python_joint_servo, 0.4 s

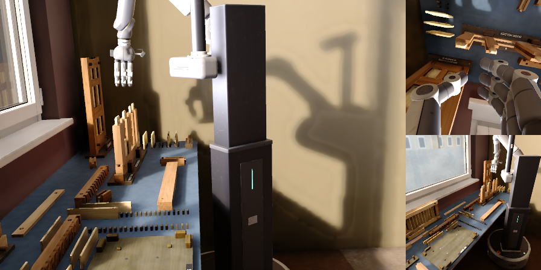R joints -69 42 -58 112 -115 -54 24, 549 207 388, 12 4 -99, -89 44 -9, 20, tips 0 -23 176, 30 20 178, 0 21 178, -30 20 178. Torso joints 980. Base. Camera -1325 981 529, 82 -53 -21, -55 -83 -4
arm.servo_j([-1.205, 0.732, -1.017, 1.962, -2.003, -0.948, 0.421])
arm.gripper.move(0.020)
arm.move_thumb(0.000, -0.023, 0.176)
arm.move_index(0.030, 0.020, 0.178)
arm.move_middle(0.000, 0.021, 0.178)
arm.move_ring(-0.030, 0.020, 0.178)
torso.move(0.980)
base.move(0.000, 0.000, 0.000)

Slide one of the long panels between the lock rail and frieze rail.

arm.servo_j([-1.075, 0.808, -1.001, 1.880, -1.924, -0.992, 0.630])
arm.move_thumb(0.000, -0.022, 0.176)
arm.move_ring(-0.030, 0.021, 0.178)
